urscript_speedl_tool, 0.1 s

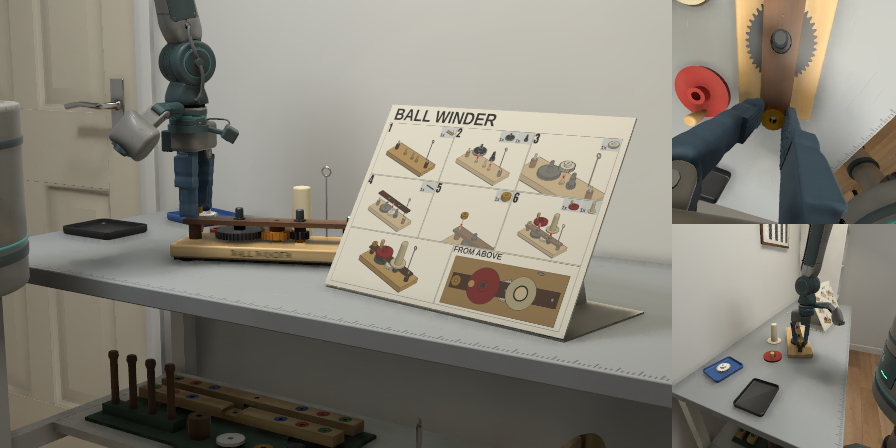R -249 286 1752, -1 100 0, -38 0 -93, 26. Base. Camera 367, 0 18 98, 100 1 0

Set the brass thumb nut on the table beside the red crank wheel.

speedl(in_tool([0.023, 0.003, -0.001, 0.05, -0.02, -2.04]), a=5)
rq_move(213)
set_base([0.000, 0.000, 0.00])
